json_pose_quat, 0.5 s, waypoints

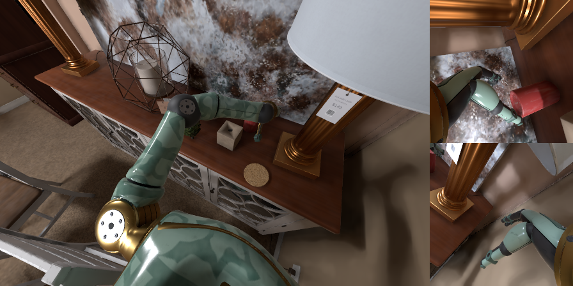R 408 -331 1212, 0 0 -100, 100 0 0, 81, tips 13 -10 103, 18 89 104, 3 90 105. L 586 73 1063, 50 50 -70, -71 71 0, 81, tips 13 11 103, 18 -88 105, 4 -89 105. Camera 121 34 1470, 50 28 -82, 49 -87 0
{"right": {"position": [0.408, -0.331, 1.212], "rotation": [0.000, -0.707, -0.707, 0.001], "gripper": 0.081, "thumb": [0.013, -0.010, 0.103], "index": [0.018, 0.089, 0.104], "middle": [0.003, 0.090, 0.105]}, "left": {"position": [0.586, 0.073, 1.063], "rotation": [0.355, -0.353, 0.853, 0.149], "gripper": 0.081, "thumb": [0.013, 0.011, 0.103], "index": [0.018, -0.088, 0.105], "middle": [0.004, -0.089, 0.105]}}

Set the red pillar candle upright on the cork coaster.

{"right": {"position": [0.407, -0.331, 1.212], "rotation": [0.000, -0.707, -0.708, 0.001]}, "left": {"position": [0.623, 0.110, 1.012], "index": [0.018, -0.089, 0.105], "middle": [0.004, -0.090, 0.105]}}
